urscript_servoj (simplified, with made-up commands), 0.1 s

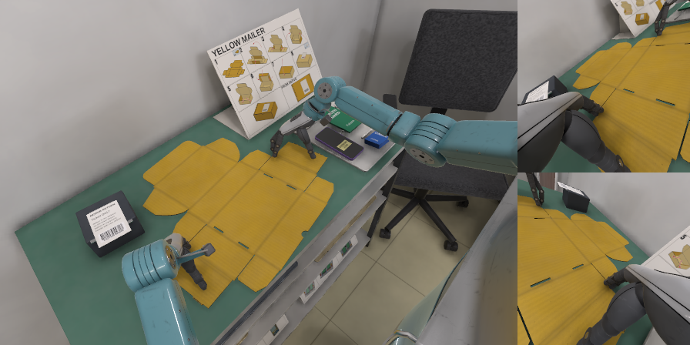R joints 54 23 -20 58 53 -76 -22, 616 -258 824, -21 13 -97, 87 48 -12, 96, tips 15 -12 123, 21 106 124, 4 109 125. L joints 36 20 -19 93 36 -81 12, 546 173 824, -17 -19 -97, -96 25 12, 96, tips 15 12 123, 21 -106 124, 5 -109 125. Torso joints 282. Base. Camera 181 268 1471, 52 -45 -73, -70 -71 -6
right: servoj([0.9487, 0.3999, -0.3464, 1.0086, 0.9278, -1.3221, -0.3849])
right: rq_move(0)
right: set_thumb([0.015, -0.012, 0.123])
right: set_index([0.021, 0.106, 0.124])
right: set_middle([0.004, 0.109, 0.125])
left: servoj([0.6285, 0.3448, -0.3361, 1.6267, 0.6211, -1.4181, 0.2110])
left: rq_move(0)
left: set_thumb([0.015, 0.012, 0.123])
left: set_index([0.021, -0.106, 0.124])
left: set_middle([0.005, -0.109, 0.125])
set_torso([0.282])
set_base([0.000, 0.000, 0.0000])

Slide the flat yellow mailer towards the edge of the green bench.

right: servoj([0.7992, 0.4554, -0.3255, 1.2736, 0.9156, -1.3768, -0.2333])
right: set_middle([0.004, 0.105, 0.126])
left: servoj([0.5346, 0.4069, -0.3089, 1.7610, 0.6721, -1.4520, 0.1970])
left: set_middle([0.004, -0.105, 0.125])
set_base([0.000, 0.000, 0.0002])
